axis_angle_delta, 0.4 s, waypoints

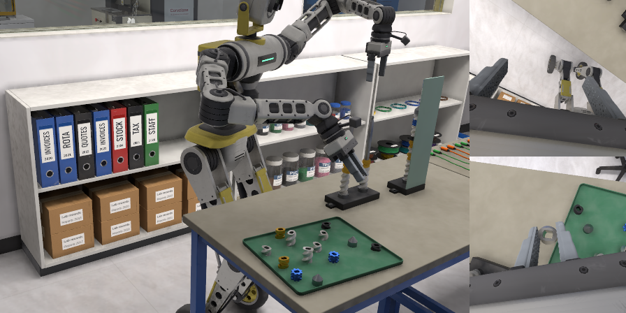R 560 -222 171, 67 7 -74, 10 -100 0, 25. L 378 317 332, 0 0 -100, 0 -100 0, 110. Base. Camera 1030 -1572 741, -51 78 -36, 83 56 4

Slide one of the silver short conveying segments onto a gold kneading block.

right position: -4.2 9.7 11.6; rotation: 0.00 -0.02 -1.00 5.3; gripper: 0.0
left position: 0.0 0.0 0.0
base: 0.0 0.0 0.0
